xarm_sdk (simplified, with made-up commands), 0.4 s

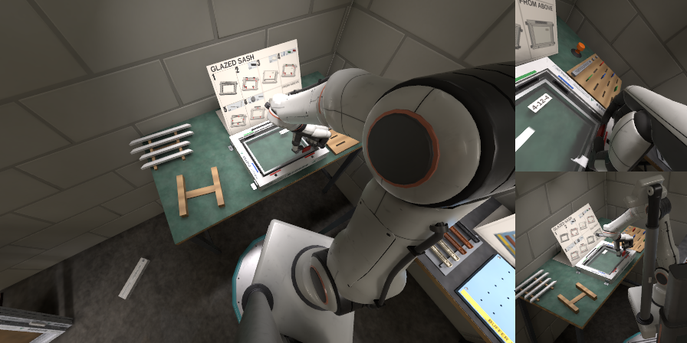R 511 133 61, -7 -12 -99, 75 -66 2, 18, tips 24 40 154, 24 95 157, 9 64 91, -14 61 80, -31 59 73. Base. Camera 3 178 698, 46 15 -87, 32 -95 0
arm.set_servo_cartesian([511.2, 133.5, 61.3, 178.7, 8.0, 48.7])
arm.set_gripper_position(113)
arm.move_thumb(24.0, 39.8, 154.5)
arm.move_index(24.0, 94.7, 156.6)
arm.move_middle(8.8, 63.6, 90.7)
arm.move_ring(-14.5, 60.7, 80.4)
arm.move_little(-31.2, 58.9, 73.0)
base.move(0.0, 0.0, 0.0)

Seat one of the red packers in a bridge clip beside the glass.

arm.set_servo_cartesian([505.5, 125.2, 51.5, 183.7, 9.8, 49.7])
arm.set_gripper_position(19)
arm.move_thumb(24.0, 43.3, 153.4)
arm.move_index(24.2, 91.2, 155.4)
arm.move_middle(8.8, 62.6, 92.0)
arm.move_ring(-14.4, 60.6, 81.2)
arm.move_little(-30.4, 58.4, 74.0)
base.move(0.1, 0.0, 0.0)
